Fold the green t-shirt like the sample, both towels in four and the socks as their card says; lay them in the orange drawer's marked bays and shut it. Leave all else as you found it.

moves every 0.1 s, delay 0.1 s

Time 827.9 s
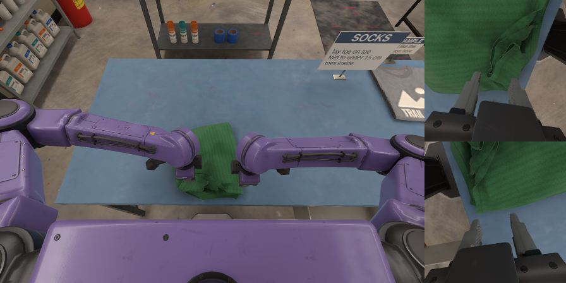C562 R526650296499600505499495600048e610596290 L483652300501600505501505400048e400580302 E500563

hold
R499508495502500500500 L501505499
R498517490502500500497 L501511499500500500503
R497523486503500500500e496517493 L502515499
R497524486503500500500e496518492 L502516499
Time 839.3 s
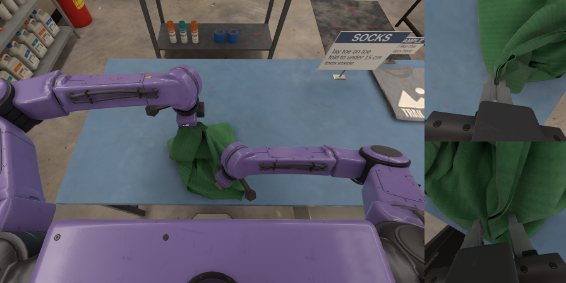C562 R512667296488599500572509569043e602607289 L484629334500598520501520402005e403569304 E500563

R502501502500500500488
R503501503
R503502503500500500493
R503501503
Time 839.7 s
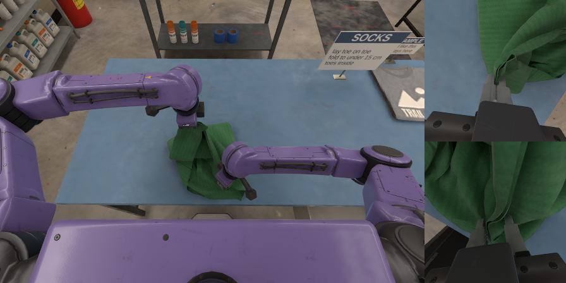C562 R512667297488599500572509569023e603607289 L484629334500598520501520402005e403569304 E500563

R503501503500500500495
R503501503
R503501503500500500494
R503500503
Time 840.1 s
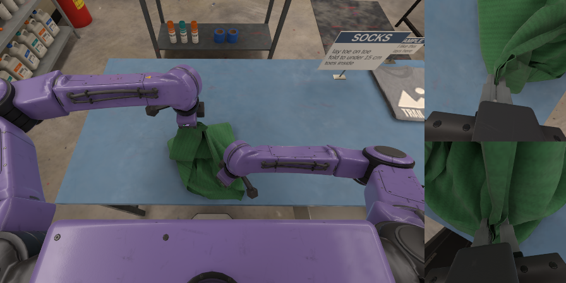C562 R513668298488599500572509569012e603607288 L484629334500598520500520402005e403569304 E500563

R503500502500500500496
R503500502
R503500502500500500495
R502500502
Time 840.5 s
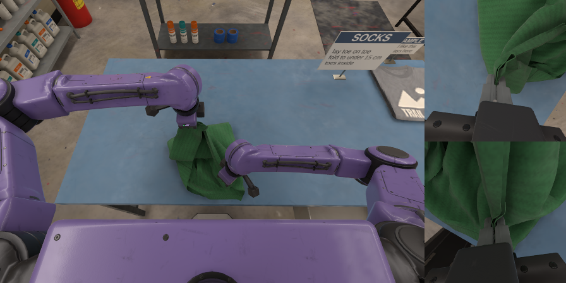C562 R514668298488599500572509569006e604606288 L484629334500598520500520402005e403569304 E500563

R502500502
hold
hold
hold
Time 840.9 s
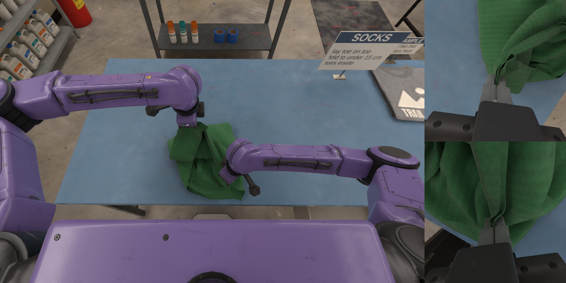C562 R515668299488599500572509569006e605606288 L484629334500598520500520402005e403569304 E500563

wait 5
R503489506501495498500 L498498500
R505480512503490496500e498490509 L496497501
R507472518505486495500e498484512 L495496502
R507471518505485494500e497485512 L494497502
R507470519505484494500 L494497502
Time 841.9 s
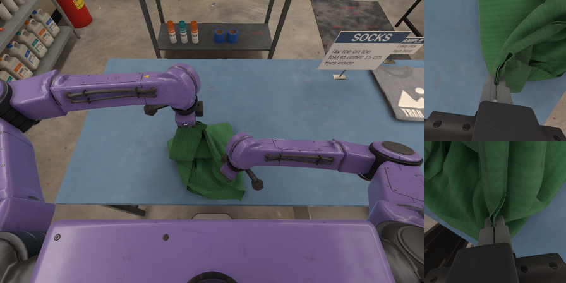C562 R517662302491600502565504576006e605603290 L483629334500598520500520402005e402569304 E500563

R507471518505484494500 L495497501
R508471518505484494500 L495496501
R508471519505485494500e499483509 L495496502
R507470523505486495500 L495494503501500500500
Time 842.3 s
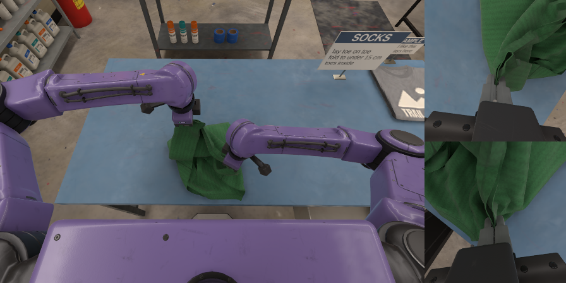C562 R519652309497600507549495587006e604596294 L482627335500598520500520402005e400568303 E500563

R505469528505486496500 L495492503
R505468531506486497500 L495490504502500500500
R505467531505486497500e500485506 L495490504502500500500
R505467531505486497500 L495490504502500500500
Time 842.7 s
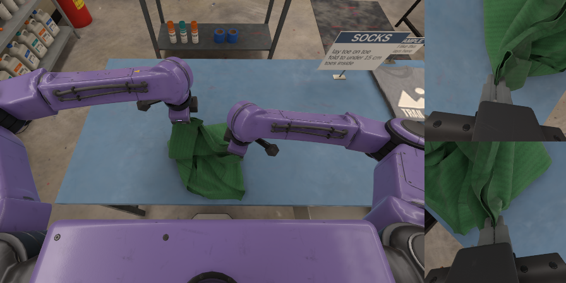C562 R521641318500599513533488594006e604590297 L480625336500598521501520402005e399567302 E500563

R505467531505486498500 L495490504502500500500
R504467531506486498500 L495490504
R504467531505486498500e498488504 L495490504502500500500
R504467531505486497500e498491504 L495490504
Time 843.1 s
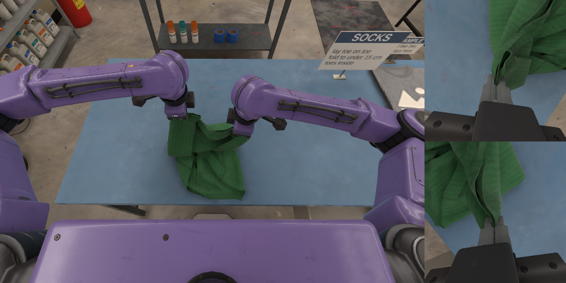C562 R523629329500598519516481597006e604585299 L478621337501597523500523403005e397565301 E500563

R504469530505487497500 L495490504502500500500
R503479521504491498500
R501489510
L500499500
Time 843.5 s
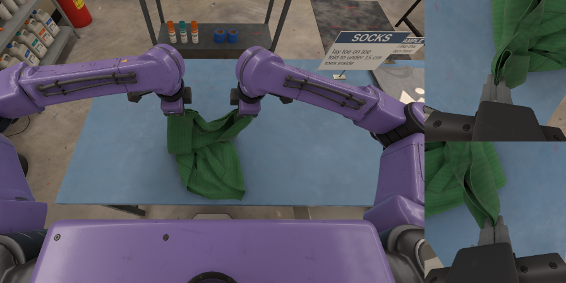C562 R524619339500597524500476597006e603582300 L476618339501597524501524403005e396564300 E500563

hold
hold
hold
hold
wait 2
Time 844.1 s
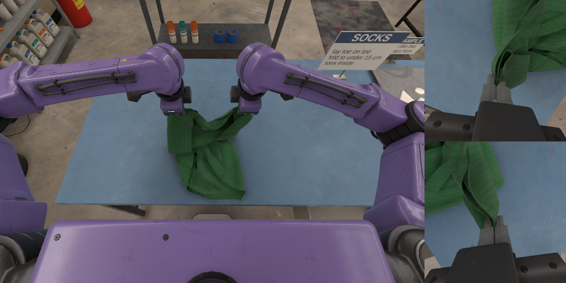C562 R524618339500597525499475597006e603581300 L476618339501597525501525403005e396564300 E500563

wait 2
R501491510501500500500 L497491510501500500500e500500500
R503482520502500500500 L495482519502500500500e500498500
R503475527503500500500 L493475527503500500500
R504474528503500500500 L493474529503499500500
R503474528503500500500 L493474529503499500500
